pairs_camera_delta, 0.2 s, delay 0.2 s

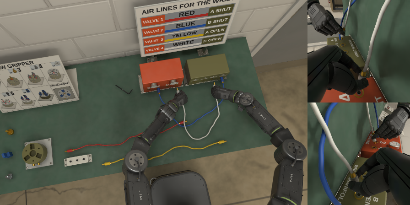R 331 -75 1261, -13 -54 83, -98 17 -5, 3, tips 15 29 104, 13 51 106, 6 38 52, -8 36 46, -18 35 43. L 133 -44 1254, -13 -54 83, -98 17 -4, 3, tips 14 -29 104, 13 -51 106, 6 -38 53, -8 -37 47, -18 -35 43. Base. Camera 1263, 0 -23 -97

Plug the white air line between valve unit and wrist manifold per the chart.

R: position x=+0 y=+0 z=+0 grip=-3 thumb thumb_x=+1 thumb_y=+14 thumb_z=-4 index index_x=+2 index_y=-13 index_z=-4 middle middle_x=+0 middle_y=+0 middle_z=+1 ring ring_x=+0 ring_y=+0 ring_z=+0 little little_x=+0 little_y=+0 little_z=+0 | L: position x=+0 y=+0 z=+0 rotation rx=-0.1 ry=+0.0 rz=+0.0 grip=-3 thumb thumb_x=+0 thumb_y=-14 thumb_z=-5 index index_x=+3 index_y=+15 index_z=-5 middle middle_x=+0 middle_y=+0 middle_z=+0 ring ring_x=+0 ring_y=+0 ring_z=+0 little little_x=+1 little_y=+1 little_z=+1 | base forward=+0 left=+0 turn_left=+0.0
